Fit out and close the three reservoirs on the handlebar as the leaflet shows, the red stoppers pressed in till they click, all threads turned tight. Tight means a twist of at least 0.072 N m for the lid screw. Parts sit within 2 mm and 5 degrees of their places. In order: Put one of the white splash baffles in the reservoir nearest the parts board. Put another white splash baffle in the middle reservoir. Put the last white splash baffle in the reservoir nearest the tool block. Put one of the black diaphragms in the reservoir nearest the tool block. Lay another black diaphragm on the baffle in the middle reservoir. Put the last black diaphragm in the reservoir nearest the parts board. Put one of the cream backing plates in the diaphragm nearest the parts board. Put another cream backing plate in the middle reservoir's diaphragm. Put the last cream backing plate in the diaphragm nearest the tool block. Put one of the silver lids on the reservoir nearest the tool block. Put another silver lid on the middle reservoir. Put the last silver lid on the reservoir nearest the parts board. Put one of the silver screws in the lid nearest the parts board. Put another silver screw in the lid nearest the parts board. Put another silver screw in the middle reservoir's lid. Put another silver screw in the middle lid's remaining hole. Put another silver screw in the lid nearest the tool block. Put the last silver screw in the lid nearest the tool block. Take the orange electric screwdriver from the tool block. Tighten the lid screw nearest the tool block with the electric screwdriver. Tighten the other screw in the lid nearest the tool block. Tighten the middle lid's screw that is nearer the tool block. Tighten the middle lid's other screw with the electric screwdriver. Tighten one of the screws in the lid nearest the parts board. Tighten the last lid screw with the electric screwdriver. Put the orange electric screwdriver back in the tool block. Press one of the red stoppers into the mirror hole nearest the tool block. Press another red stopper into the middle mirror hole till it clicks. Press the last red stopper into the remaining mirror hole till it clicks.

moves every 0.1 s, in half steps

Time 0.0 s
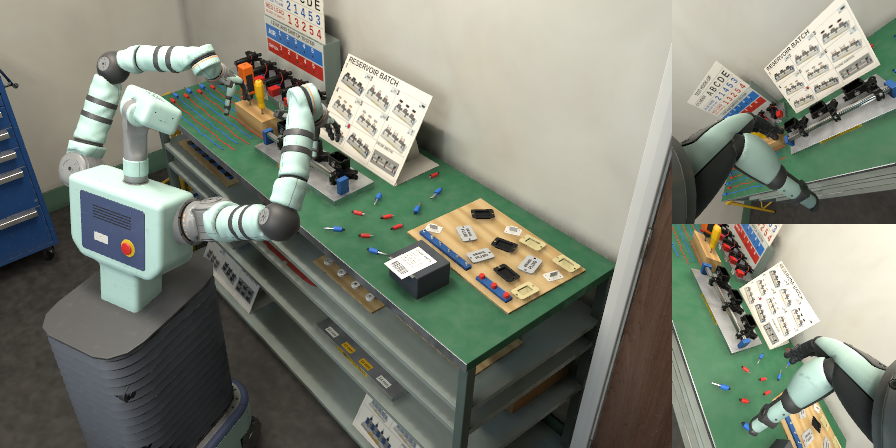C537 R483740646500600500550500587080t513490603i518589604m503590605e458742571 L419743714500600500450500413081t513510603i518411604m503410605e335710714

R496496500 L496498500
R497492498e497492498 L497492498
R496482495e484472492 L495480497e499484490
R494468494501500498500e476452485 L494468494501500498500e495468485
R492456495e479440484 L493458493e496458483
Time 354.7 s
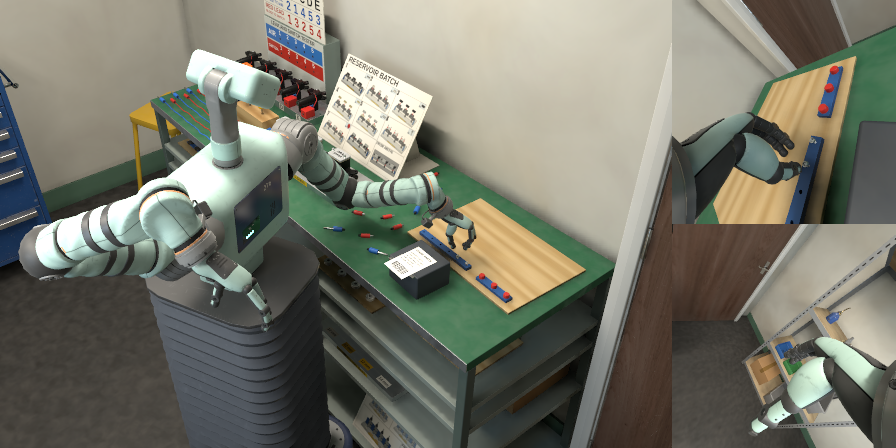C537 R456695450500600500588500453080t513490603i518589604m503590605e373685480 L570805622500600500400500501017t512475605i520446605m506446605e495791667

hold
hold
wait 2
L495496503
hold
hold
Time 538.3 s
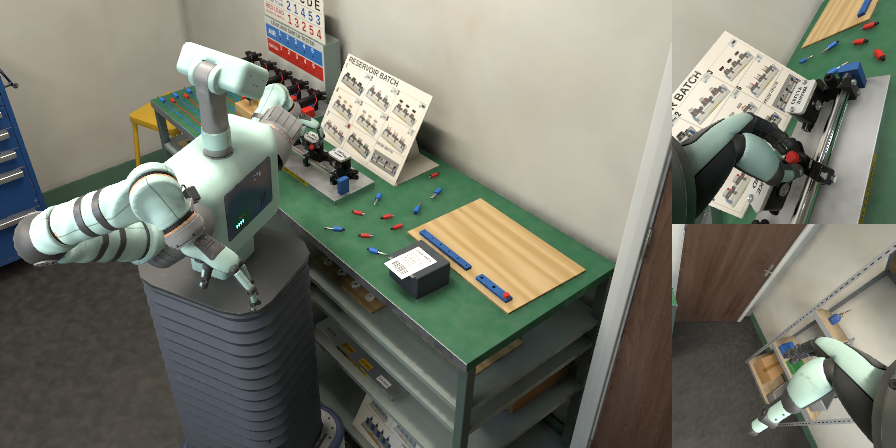C537 R450695461500600500588500453080t513490603i518589604m503590605e368686489 L469794740501600499401500484025t513479605i520442606m506442606e417784682

hold
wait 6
L503486501
L503476501e496490512
L510482500
L518492502
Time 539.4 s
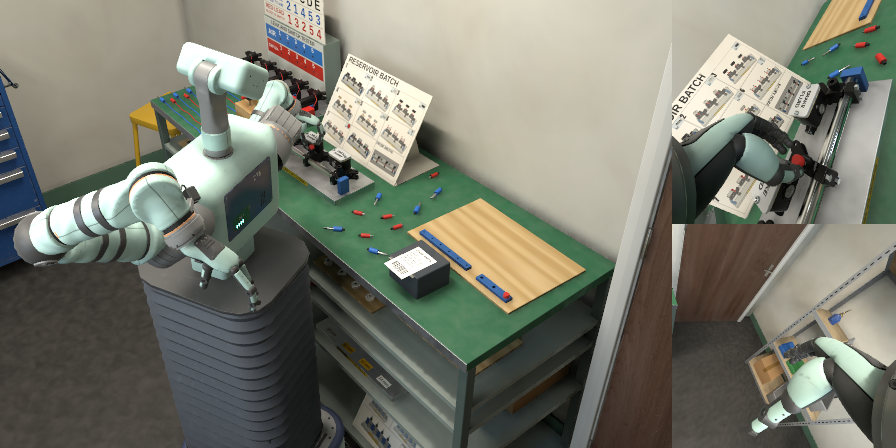C537 R450695461500600500588500453080t513490603i518589604m503590605e368686489 L470791740501600499401500484025t513479605i520442606m506442606e416783684

L522498504
L521500503
L514500500
L506502501
L502506499
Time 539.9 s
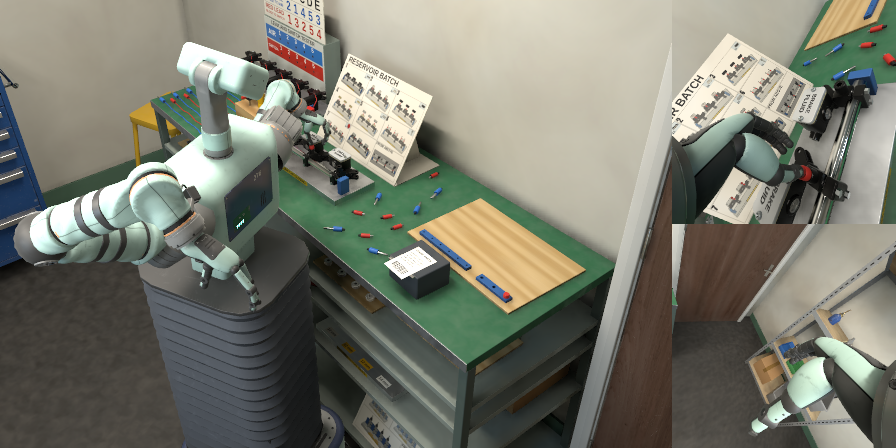C537 R450695461500600500588500453080t513490603i518589604m503590605e368686489 L474792740501600499401500484025t513480605i520442606m506442606e418783686

L502510499t500499500
L500518500
L501524502
L504528502t501500500
L505532504t502501500e518520483
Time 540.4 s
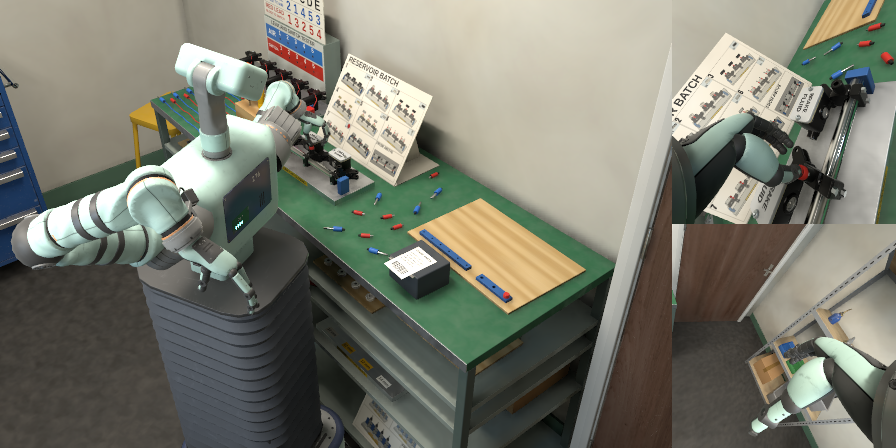C537 R450695460501600501588500453080t513490603i518589604m503590605e368686489 L473792740500600500401500484023t511478604i520442606m506442606e419784685

Le518520483
L504530507
L504520507t504502502
L505510504
L505500504
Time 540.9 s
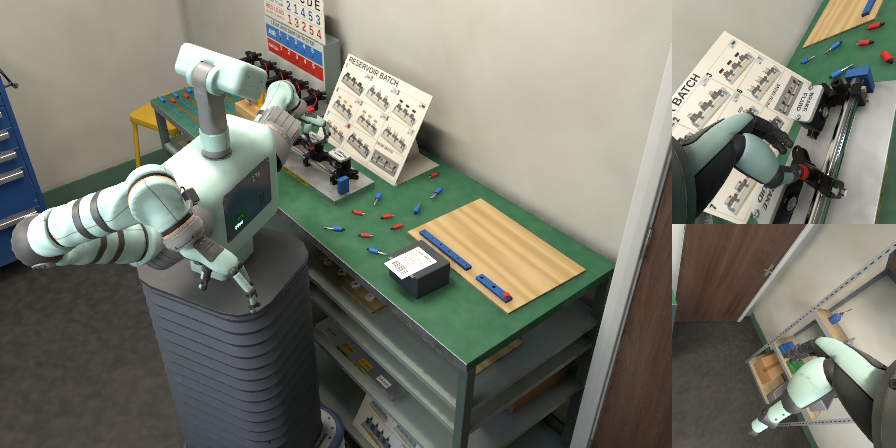C537 R450695461500600500588500453080t513490603i518589604m503590605e368686489 L473792740499600500401499484024t512479604i520442606m506442606e419783686

L501492502
L493490497t502501501
L484492494t501500500
L479496495t499499500
L482498495
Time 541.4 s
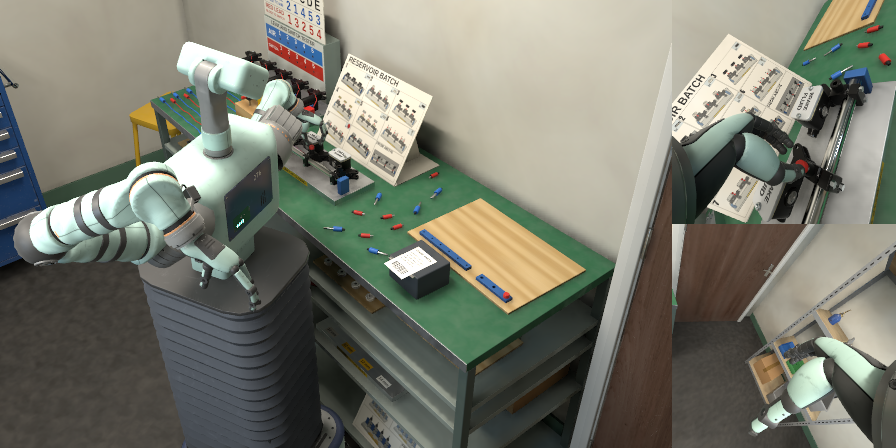C537 R450695461500600500588500453080t513490603i518589604m503590605e368686489 L471791740500600499401500484025t515480605i520442606m506442606e416782684

L492504498e503506493
L498512501
L501516502
L503514501
L502508499
